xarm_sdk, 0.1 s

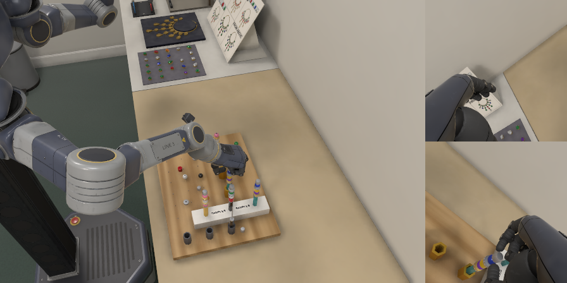R 573 -213 148, 3 2 -100, 100 9 3, 11, tips 18 29 106, 18 65 108, 6 43 74, -10 40 66, -21 39 59. L 505 338 417, 0 0 -100, -100 0 0, 96, tips 15 12 123, 21 -106 124, 4 -106 125, -13 -107 122, -28 -104 102. Base. Camera 390 -814 974, 15 65 -74, 97 -23 -1
right.set_servo_cartesian([572.6, -213.1, 147.8, 178.4, -1.1, 95.3])
right.set_gripper_position(93)
right.move_thumb(17.6, 28.8, 106.0)
right.move_index(17.6, 65.1, 107.8)
right.move_middle(6.3, 43.5, 74.0)
right.move_ring(-9.8, 40.2, 66.0)
right.move_little(-21.3, 39.2, 59.2)
left.set_servo_cartesian([504.7, 337.7, 417.0, 179.9, 0.0, -90.0])
left.set_gripper_position(850)
left.move_thumb(15.1, 12.0, 123.1)
left.move_index(21.1, -105.7, 124.2)
left.move_middle(4.0, -106.2, 125.3)
left.move_ring(-12.5, -106.9, 121.5)
left.move_little(-28.1, -104.4, 102.2)
base.move(0.0, 0.0, 0.0)

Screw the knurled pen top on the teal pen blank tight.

right.set_servo_cartesian([573.8, -212.9, 148.1, 178.5, -1.1, 105.8])
right.set_gripper_position(97)
right.move_thumb(17.6, 28.9, 106.0)
right.move_index(17.4, 64.7, 107.9)
right.move_middle(6.3, 43.2, 73.8)
right.move_ring(-9.8, 40.2, 65.7)
right.move_little(-20.6, 38.8, 59.2)
left.set_servo_cartesian([504.8, 338.1, 416.9, 179.9, 0.0, -90.0])
base.move(0.1, 0.1, 0.0)
